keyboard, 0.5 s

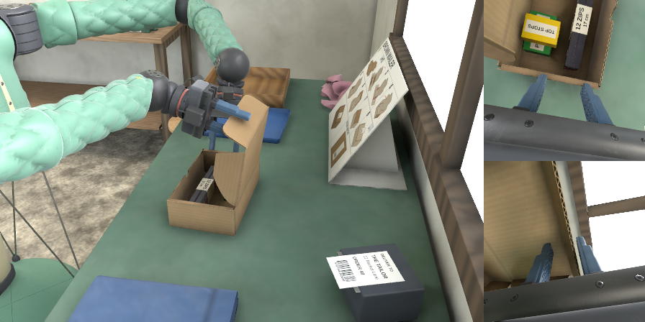R -4 428 879, 93 27 -26, 26 -96 -7, 37. L -50 571 1049, -11 89 -43, -97 0 26, 53. Base. Camera 650, 0 51 86, 100 1 0

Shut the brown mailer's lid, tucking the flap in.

R> a42 r60 w22 i9 j35 z28
